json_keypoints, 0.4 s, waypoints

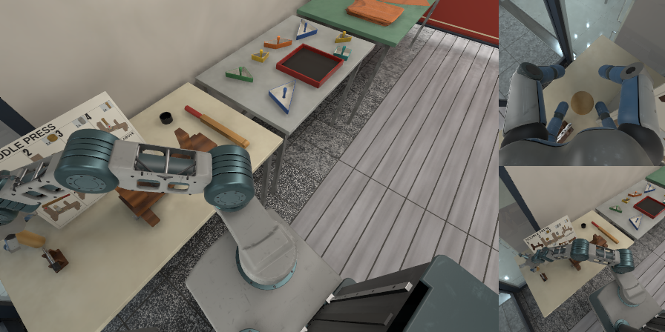R 632 533 136, 43 54 -72, 23 -84 -49, 86, tips 0 -52 158, 52 0 158, 0 53 158, -53 0 157. Base. Camera -7 117 791, 41 -36 -83, -66 -75 0
{"arm": {"points": [579.5, 468.7, 222.9, 619.2, 578.1, 162.3, 644.0, 488.9, 110.5], "thumb": [0.0, -52.4, 157.7], "index": [52.0, 0.0, 157.7], "middle": [0.0, 52.7, 157.6], "ring": [-52.6, 0.0, 157.5]}, "base": [0.0, 0.0, 0.000]}

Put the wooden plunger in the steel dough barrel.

{"arm": {"points": [580.3, 470.1, 218.9, 620.9, 576.7, 156.8, 644.2, 493.4, 108.3], "thumb": [0.0, -46.4, 157.7], "index": [46.0, 0.0, 157.7], "middle": [0.0, 46.7, 157.6], "ring": [-46.6, 0.0, 157.5]}}
